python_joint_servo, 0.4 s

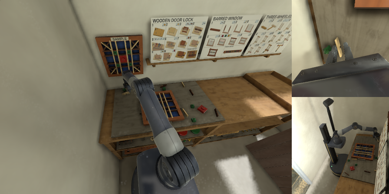R joints -17 74 31 -1 61 89, 741 206 89, 23 5 -97, -92 -32 -23, 22. Torso joints 545. Base. Head -8 48. Camera 20 143 769, 66 -10 -74, -15 -99 0
arm.servo_j([-0.299, 1.300, 0.541, -0.022, 1.067, 1.548])
arm.gripper.move(0.022)
torso.move(0.545)
base.move(0.000, 0.000, 0.000)
head.move(-0.148, 0.836)

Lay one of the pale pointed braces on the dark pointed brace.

arm.servo_j([-0.317, 1.333, 0.481, -0.021, 1.063, 1.615])
